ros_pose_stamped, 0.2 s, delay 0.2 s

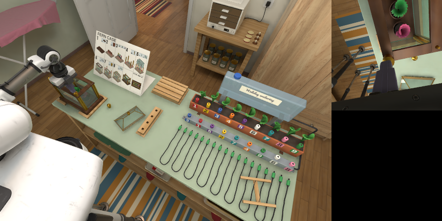R 584 265 217, 1 -1 -100, 97 -23 1, 0. Base. Camera 155 -369 916, 54 15 -83, 29 -96 1
pose: {position: {x: 0.5840, y: 0.2647, z: 0.2171}, orientation: {x: 0.783, y: 0.622, z: 0.001, w: 0.005}}
gripper: {position: 0.0000}
base: {forward: 0.0000, left: 0.0000, turn_left: 0.000}

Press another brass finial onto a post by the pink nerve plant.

pose: {position: {x: 0.5961, y: 0.2472, z: 0.2331}, orientation: {x: 0.807, y: 0.591, z: -0.004, w: 0.002}}
gripper: {position: 0.0380}
base: {forward: 0.0000, left: -0.0002, turn_left: 0.000}
